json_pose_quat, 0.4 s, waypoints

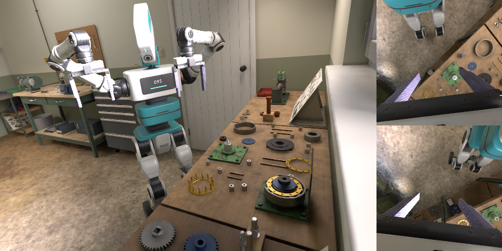R 365 -353 1153, 0 0 -100, 0 100 0, 128. L 433 79 1119, 0 0 -100, 0 100 0, 128. Base. Camera 1413 -361 1363, -86 35 -36, 42 90 -12
{"right": {"position": [0.365, -0.353, 1.153], "rotation": [0.001, 0.000, 1.000, 0.002], "gripper": 0.128}, "left": {"position": [0.433, 0.079, 1.119], "rotation": [0.000, 0.001, -1.000, -0.001], "gripper": 0.128}, "base": [0.000, 0.000, 0.000]}

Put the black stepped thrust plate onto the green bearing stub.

{"right": {"position": [0.366, -0.352, 1.154], "rotation": [0.000, 0.000, 1.000, 0.001]}, "left": {"position": [0.433, 0.081, 1.119], "rotation": [0.000, 0.001, -1.000, 0.000]}, "base": [0.028, 0.000, 0.020]}
